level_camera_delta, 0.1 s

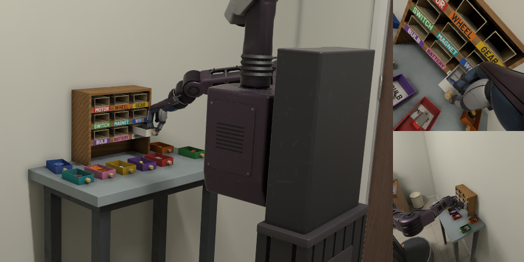R -110 355 1700, -14 99 8, -83 -16 54, 0, tips 13 35 104, 20 46 105, 5 43 105, -8 36 47, -18 35 42. Base. Camera 1297, 1 20 98, 100 -5 0

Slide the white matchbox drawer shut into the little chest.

R497499505500500500501t501513495i498493497m499494497r500500500l500500500 B500500500
